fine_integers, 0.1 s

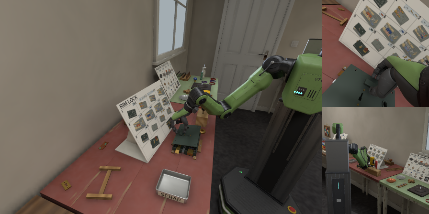R 544 -339 66, -11 16 -98, 56 -81 -19, 27, tips 15 25 124, 24 65 126, 6 68 126, -10 43 55. Base. Camera 1026 145 550, -52 -72 -45, -82 57 3
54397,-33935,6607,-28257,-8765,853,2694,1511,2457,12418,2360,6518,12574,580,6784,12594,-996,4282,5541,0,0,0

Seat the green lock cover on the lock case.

54523,-33710,7543,-28195,-8756,853,1194,1749,4863,11689,2210,5169,12154,521,5302,11985,-994,4285,5533,-3,0,5
